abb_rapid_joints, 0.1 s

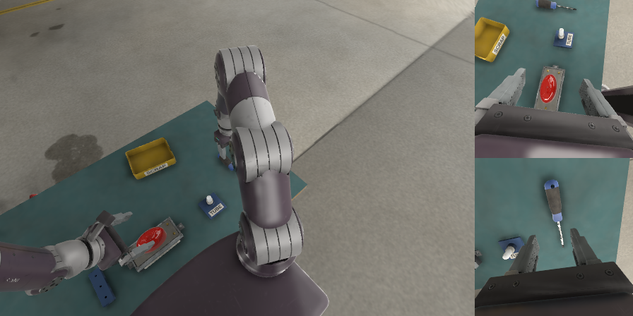R joints 28 39 21 93 0 27 154, 422 -384 142, 0 0 -100, -5 -100 0, 56. L joints -6 3 43 124 100 39 -2, 326 23 232, 17 -63 -75, -98 -5 -18, 94. Torso joints 876. Base. Camera -4 -49 861, 43 -38 -82, -66 -75 0
T_ROB_R: MoveAbsJ [28.3,39.1,21.1,92.5,-0.1,27.2,154.5], vmax, fine, tool0;
T_ROB_R: g_MoveTo 55.5;
T_ROB_L: MoveAbsJ [-6.1,3.2,43.1,124.1,100.3,38.5,-1.7], vmax, fine, tool0;
T_ROB_L: g_MoveTo 94.0;
Set_torso [875.8];
Set_base [0.0,0.0,0.0];

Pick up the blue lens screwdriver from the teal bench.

T_ROB_R: MoveAbsJ [28.3,44.8,22.8,89.3,-0.2,22.8,154.7], vmax, fine, tool0;
T_ROB_R: g_MoveTo 49.6;
Set_base [0.0,0.1,0.0];
